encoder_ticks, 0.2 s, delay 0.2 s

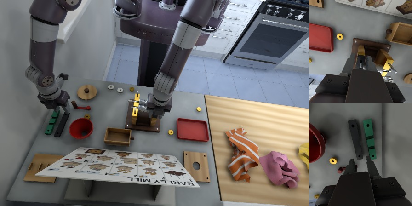R joints 30 58 30 61 -1 30 -29, 462 -423 54, 0 -1 -100, -1 -100 1, 37. L joints -25 62 -2 93 0 28 25, 466 -4 114, -1 0 -100, 0 -100 0, 36. Torso joints 775. Base. Camera 811 -82 716, -56 10 -83, -5 99 15
2389,2707,2388,2747,2038,2394,1719,37,1760,2753,2023,3108,2049,2361,2336,36,775,0,0,2048

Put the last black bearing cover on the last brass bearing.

2387,2732,2386,2731,2039,2388,1725,37,1759,2753,2023,3107,2050,2362,2336,36,775,0,0,2048
